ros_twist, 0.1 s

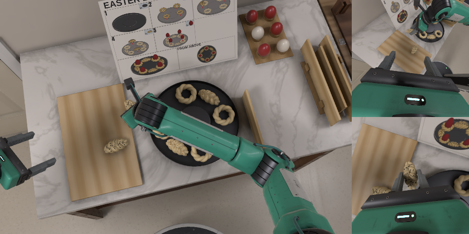R 640 -96 72, 49 15 -86, 29 -96 0, 38. L 564 165 277, 22 -70 -68, -96 -29 0, 81. Base. Camera 227 -62 1149, 29 -13 -95, -43 -90 -1

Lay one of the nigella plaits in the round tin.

right_twist: {linear: {x: -0.007, y: -0.062, z: 0.003}, angular: {x: 0.00, y: 0.00, z: -0.75}}
right_gripper: {position: 0.034}
left_twist: {linear: {x: 0.000, y: 0.000, z: 0.000}, angular: {x: 0.00, y: 0.00, z: 0.00}}
left_gripper: {position: 0.081}
cmd_vel: {linear: {x: 0.000, y: 0.000}, angular: {z: 0.00}}
